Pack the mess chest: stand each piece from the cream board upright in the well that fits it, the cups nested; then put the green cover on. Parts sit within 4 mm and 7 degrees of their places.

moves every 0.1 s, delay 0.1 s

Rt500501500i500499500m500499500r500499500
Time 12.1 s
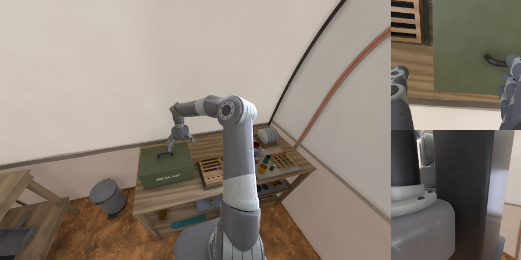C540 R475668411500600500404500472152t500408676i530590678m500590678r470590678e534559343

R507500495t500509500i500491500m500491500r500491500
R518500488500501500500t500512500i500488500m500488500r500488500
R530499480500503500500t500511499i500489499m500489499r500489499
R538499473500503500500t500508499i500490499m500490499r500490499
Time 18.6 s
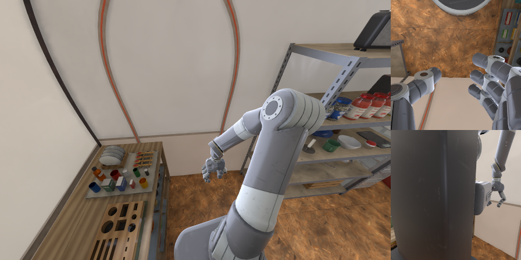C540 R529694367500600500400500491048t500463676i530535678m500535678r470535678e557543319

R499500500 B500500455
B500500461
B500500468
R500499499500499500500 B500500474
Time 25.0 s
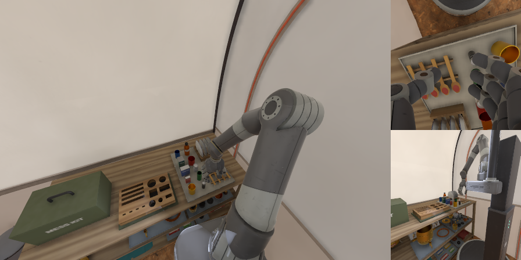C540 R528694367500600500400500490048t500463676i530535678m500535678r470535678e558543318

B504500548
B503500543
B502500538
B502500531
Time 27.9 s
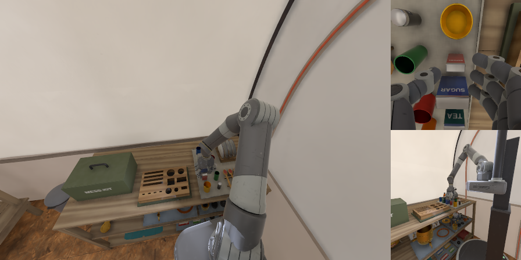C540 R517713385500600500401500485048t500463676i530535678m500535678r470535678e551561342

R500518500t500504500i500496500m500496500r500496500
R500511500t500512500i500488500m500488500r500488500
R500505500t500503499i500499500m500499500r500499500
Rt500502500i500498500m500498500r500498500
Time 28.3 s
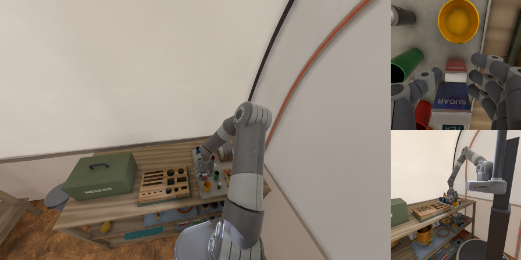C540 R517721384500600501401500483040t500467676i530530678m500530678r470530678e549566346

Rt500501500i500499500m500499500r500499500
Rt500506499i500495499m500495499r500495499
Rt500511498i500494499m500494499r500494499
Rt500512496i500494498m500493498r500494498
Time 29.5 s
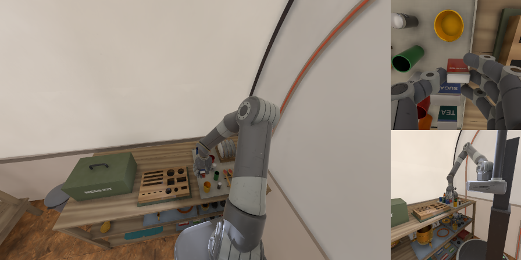C540 R513709382501600501401501484033t500474675i530520676m500530678r470520676e547556338

R454493474500500496500
R454499474500500496500
R455504473500499496500
R457508474500499496500
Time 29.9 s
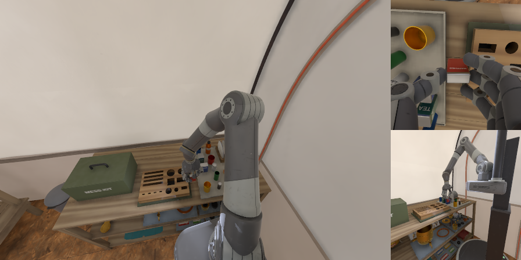C540 R493702370508600502402508483033t500474675i530520676m500530678r470520676e532551335

R468512482
R482514490500500499500t500508498m500487497
R494509495e492507506
R498503499e499503503
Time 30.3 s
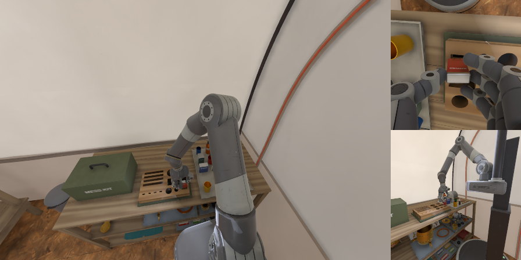C540 R480706362512599502402512482033t500474675i530520676m500530678r470520676e518554337

Re501501501
R500500500
hold
R500500500501500500500
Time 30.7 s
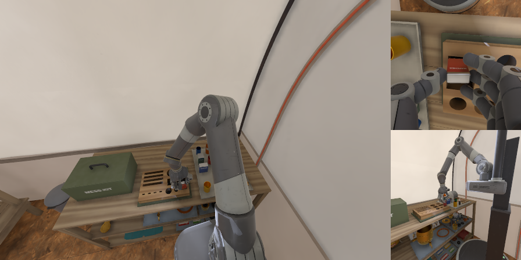C540 R478707361512599502402512482033t500474675i530520676m500530679r470520676e517555338

hold
hold
R501500500
R502501500500501500500
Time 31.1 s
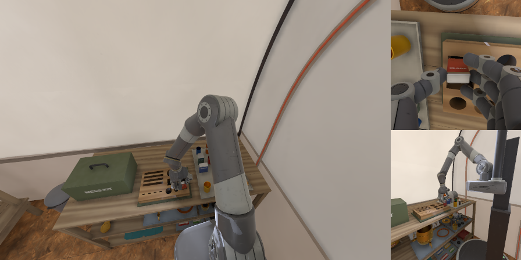C540 R478708361512599503402512482033t500474675i530520676m500530679r470520676e517554338

R502503500500502501500
R501504500499502501500
R500504500
R499504500500500500500
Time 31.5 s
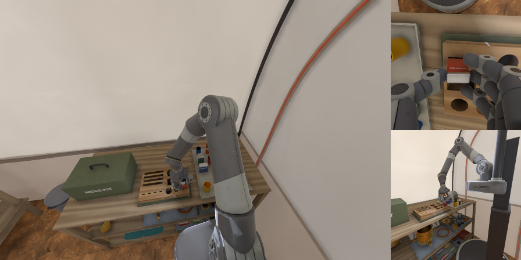C540 R479709361511599502402511485033t500474675i530520676m500530679r470520676e517555338

R498503500
R499503500
R500503500
R502504500500500502500
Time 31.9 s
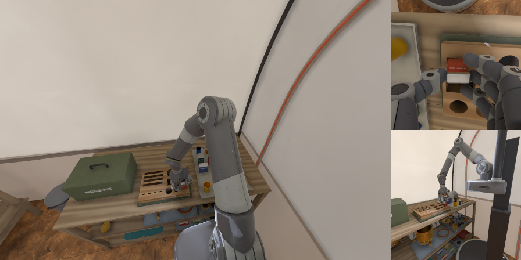C540 R478710361511599502402511484033t500474675i530520676m500530679r470520676e516556339

R503505500500500505500
R504505500499500506500i500499500m500486496r500499500
R504504500499500505500
R504504501499500505500
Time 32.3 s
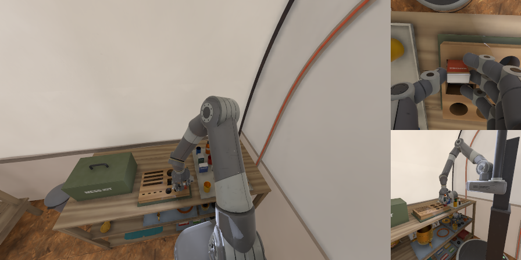C540 R479713361505600501401505484033t500474675i530519676m500530679r470519676e519557341

R502505501499500504500
R501505500
R501505500
R500505500
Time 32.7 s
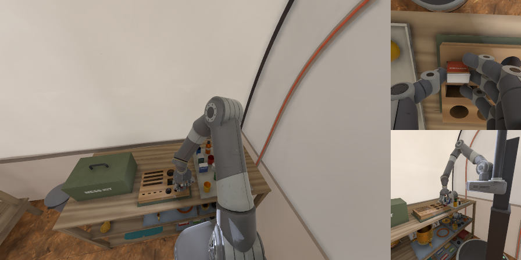C540 R480715361500600500401500484033t500474675i530519676m500530679r470519676e522558342

R501506500500500501500
R501506500
R501505500
R500505500
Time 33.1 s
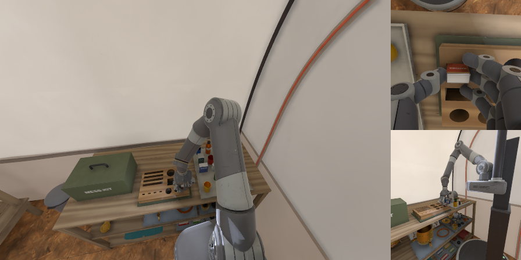C540 R480717361500600500401500484033t500474675i530519676m500530679r470519676e522560344

R500505500
R500504500
hold
hold
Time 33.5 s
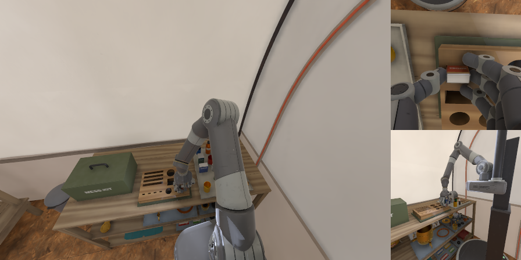C540 R480719361500600500401500484033t500474675i530519676m500530678r470519676e521561345

R500500500
hold
Rt500504499m500493498
Rt500501500m500499500
Rt500498500i500502500m500501500r500502500
Rt500497500i500503500m500503500r500503500
Rt500496500i500505500m500504500r500505500
Rt500493500i500510501m500506500r500510501
Ri500510501m500502499r500510501
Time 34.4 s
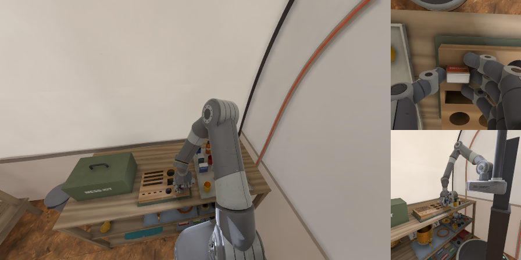C540 R480719361500600500401500484039t500471676i530522676m500533679r470522676e521561345

Ri500508501m500498499r500508501
hold
hold
R500492500
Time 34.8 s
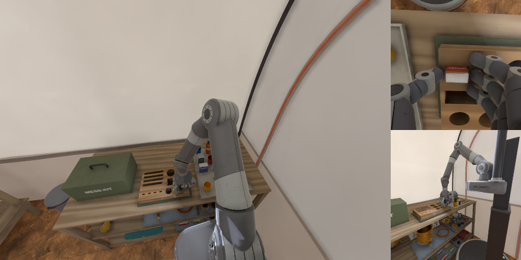C540 R480719361500600500401500484046t500465676i530531677m500534678r470531677e521561345

R500479500
R504469505500504501500e523482485
R512465512500511500500e528482484
R517470518500516500500t500491500i500510500m500508500r500510500
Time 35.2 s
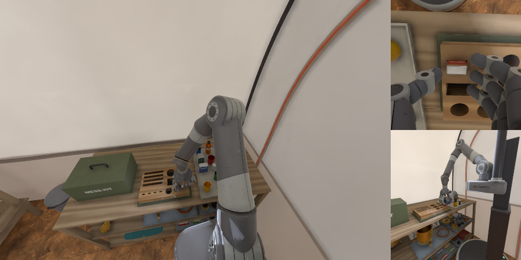C540 R481711362499600501401499486045t500465676i530532677m500534678r470532677e526556341

R517479521499519500500t500488500i500513500m500511500r500513500
R517487522499519500500
R518492523500519500500
R520494522500519500500
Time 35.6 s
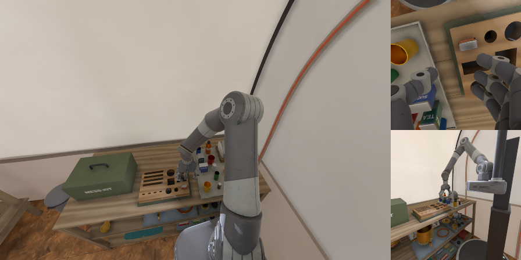C540 R488701371499600501401499513063t500456676i530543677m500542678r470543677e535551336

R519495521500519500500
R518496522500519500500
R518497522500519500500
R518498522500518500500
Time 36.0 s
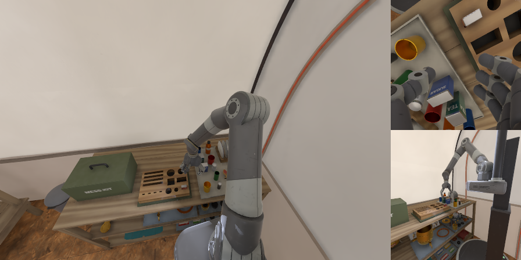C540 R496699381499600500409499541067t500454676i530544677m500544678r470544677e538552336

R518498521500518500500
R519499521500519500500i500500501r500500501
R518500522500519500500
R518500522500519500500
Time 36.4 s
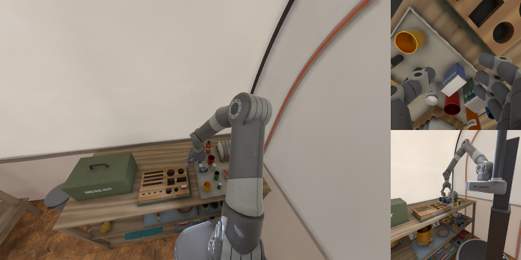C540 R504698390499600500424499565067t500454676i530545678m500544678r470545678e541553337

R518500522500518500500
R518501521500518499500
R518501521500519499500
R518502522501519500500
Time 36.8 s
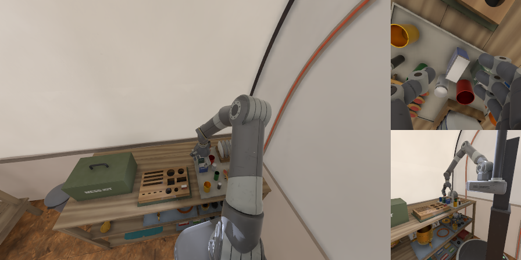C540 R512698400500600500446500584067t500454676i530545678m500544678r470545678e542556340

R518503521501518500500
R519504521500518500500
R518505522500519500500e506513510
R518507522500519500500
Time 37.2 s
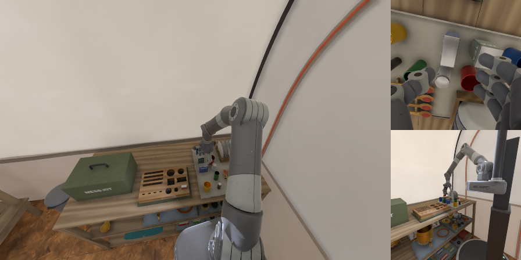C540 R520700410500600500472500596067t500454676i530545678m500544678r470545678e543561344

R518508521500518500500
R518512521500518500500
R518518522501518500500
R515522518501515500500
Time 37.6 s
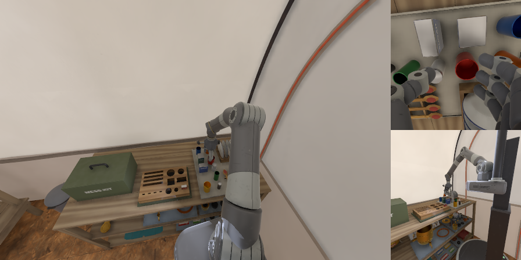C540 R528704419499600499501501600067t500454676i530545678m500544678r470545678e545568349

R508522511501510500500
R504517505
R501508501501501499500
R501502500
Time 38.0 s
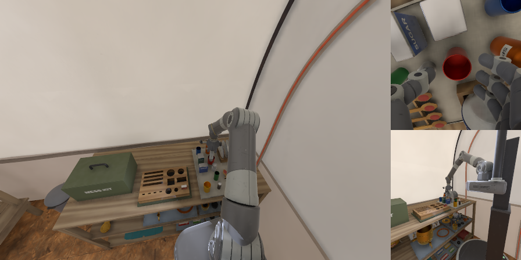C540 R532713425499600500517500599067t500454676i530545678m500544678r470545678e545576354

R500500500500500500500
hold
hold
hold
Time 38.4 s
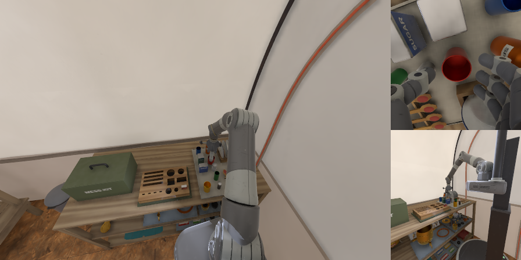C540 R533713425500600500517500599067t500454676i530545678m500544678r470545678e545576354

R500508500
R500516500
R500518500
R500515499t500504500i500496500m500496500r500496500
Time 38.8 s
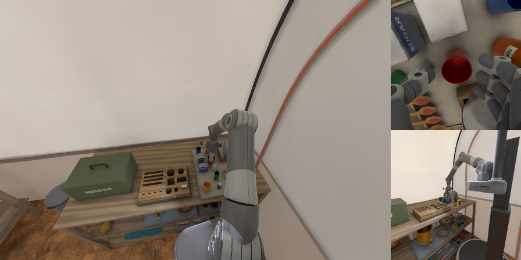C540 R533717425500600500517500599067t500454676i530545678m500544678r470545678e545579355

R500510499t500511500i500488500m500489500r500488500
R500505500t500503500i500498500m500499500r500498500
Rt500505499i500499499m500499500r500499499
Rt500506499i500500499m500499500r500500499
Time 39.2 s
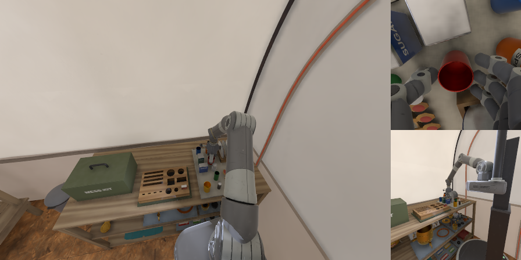C540 R533721425500600500517500598057t500459676i530538678m500539678r470538678e545582357

Rt500509498i500495499m500494499r500495499
R500500500t500508499
Ri500495500m500493499r500495500
Rt500507499m500491499
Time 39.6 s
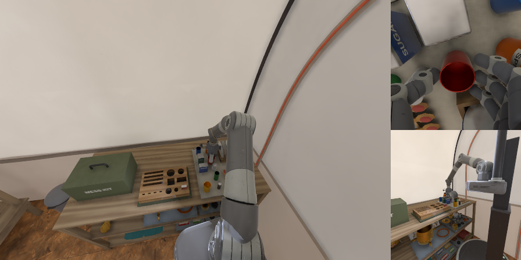C540 R533721425500600500517500599055t500463675i530536677m500540678r470536677e545582357

R500498500i500497500r500497500
R500486500t500507499m500490499
R499471500
R498457499
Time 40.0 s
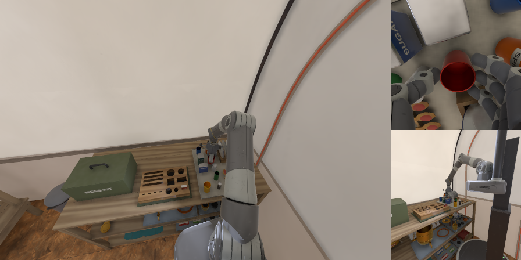C540 R533719425500600500517500599054t500463675i530532677m500541678r470532677e545580356

R496451497
R484454493500501499500e492470482
R469462488499501498500e483474484
R457473484499500497500e475479487
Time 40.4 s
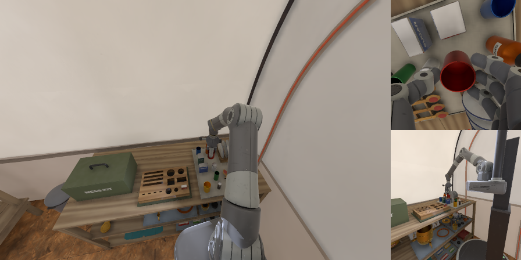C540 R529700423500600501518499598054t500464675i530532677m500541678r470532677e543567348

R452482482499499497500
R450489480499500497500
R450493480499500498500
R449496480499500498500t500507499i500499500m500488498r500499500
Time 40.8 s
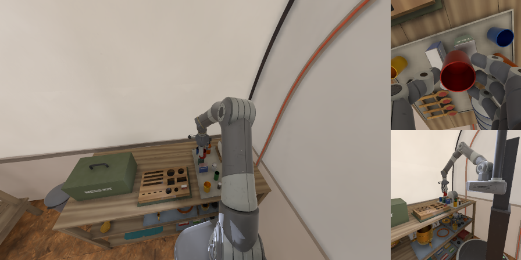C540 R513691417504600500517499598054t500464675i530532677m500541678r470532677e531559343

R449498480499500497500
R449500480499500497500
R449502480499500498500
R449504480499500498500
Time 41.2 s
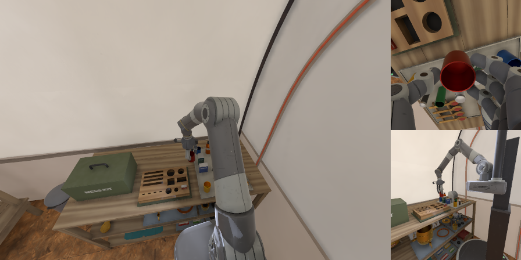C540 R487690406509600499518499598054t500464675i530531677m500541678r470531677e518557340

R450506480499500498500e472508500
R450510481499499498500e471511501
R452514482500499498500e469514502
R457523483500500498500e469520504
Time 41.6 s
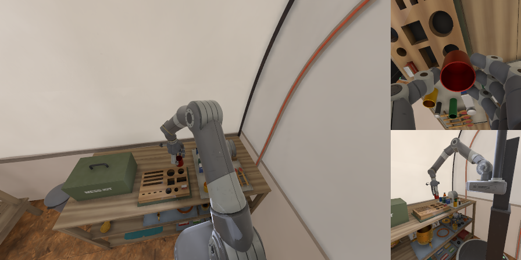C540 R465692397512599498517500598054t500464675i530531677m500541678r470531677e505560340

R463529485500500498500e471524506
R477529491500500499500
R490523496
R499513499
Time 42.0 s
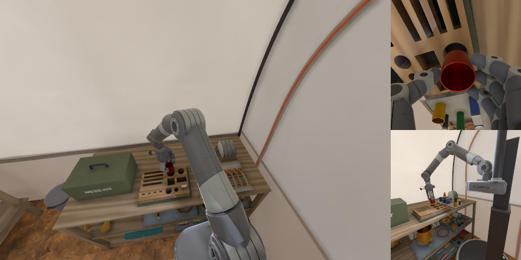C540 R451702391515599497517500599054t500464675i530531677m500540678r470531677e493569342

R500504500
hold
R500500500
hold
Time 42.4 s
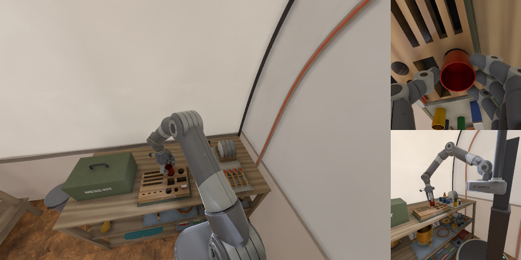C540 R449707391515599497517500598054t500464675i530531677m500540678r470531677e491572343

hold
hold
R500500499500500498500
R500501498501500497500
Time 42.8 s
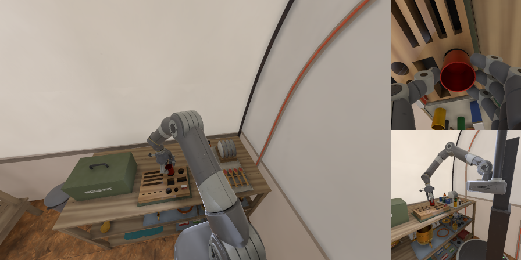C540 R449708391515599497517500598054t500464675i530531677m500540678r470531677e491572343

R499504498
R500505500
R501505501
R500505500
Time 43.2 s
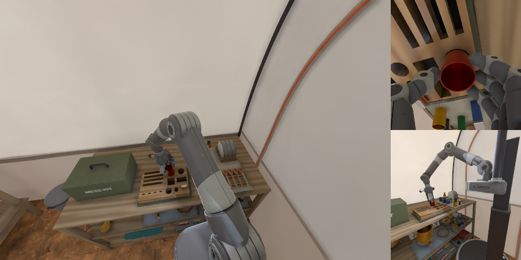C540 R449709390517598498517499598054t500464675i530531677m500540678r470531677e489573343

R499505500
R501505500500500501500
R503505500501500504500
R504504499501500506500
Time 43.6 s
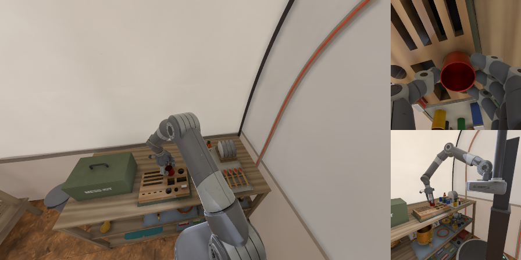C540 R449711390517599498517499598054t500464675i530531677m500540678r470531677e489574343

R504503499501500506500
R504504499501500506500
R504505499501500506500
R503505499501500505500
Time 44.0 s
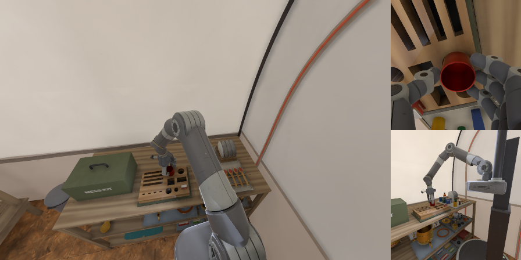C540 R451714390508600500517499598054t500464675i530531677m500540678r470531677e494572345

R502504500
R501505500500500501500
R500506500
R501506500500500501500
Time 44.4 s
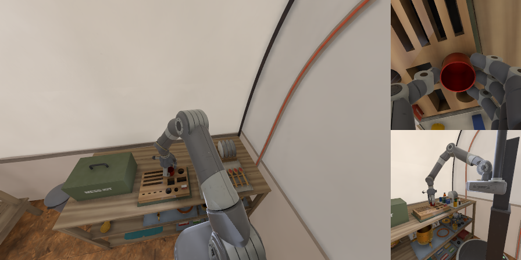C540 R451716390504600501517499598054t500464675i530531677m500540678r470531677e496572346

R501505500
R501505500
R500505500
R500504500
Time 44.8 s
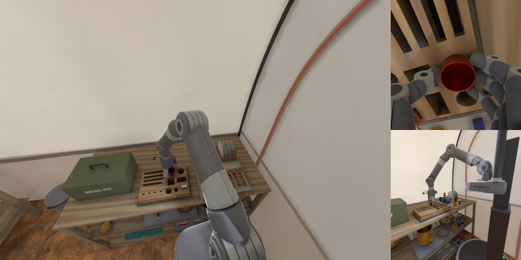C540 R452718390503600501517499598054t500464675i530531677m500540678r470531677e496574347

hold
hold
hold
Rt500504499m500494499
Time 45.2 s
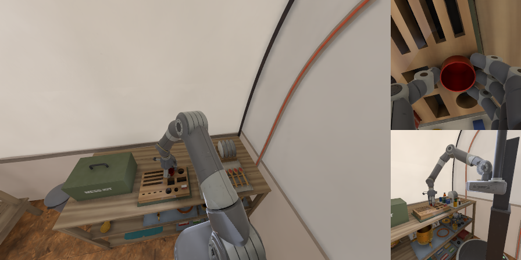C540 R452720390503600501517499598054t500464675i530531677m500541678r470531677e496574347

Rt500499500m500499500
Rt500498500i500502500m500502500r500502500
Rt500497500i500503500m500503500r500503500
Rt500496500i500505500m500504500r500505500
Rt500493500i500510500m500506500r500510500
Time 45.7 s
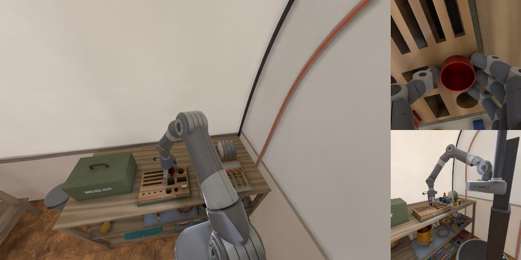C540 R452720390503600501517499598059t500461676i530533677m500543679r470533677e496574347

Rm500503499
Rm500499499
Ri500503501m500497500r500503501
hold
R500492499
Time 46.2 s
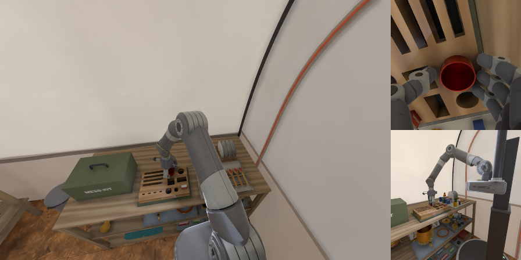C540 R452719390503600501517499598067t500455676i530542678m500545678r470542678e496574347

R501479499m500499500
R511469496500500501500t500501500i500499500r500499500
R528467489500499501500t500505500i500497500m500498500r500497500
R541473484t500501500i500499500m500499500r500499500
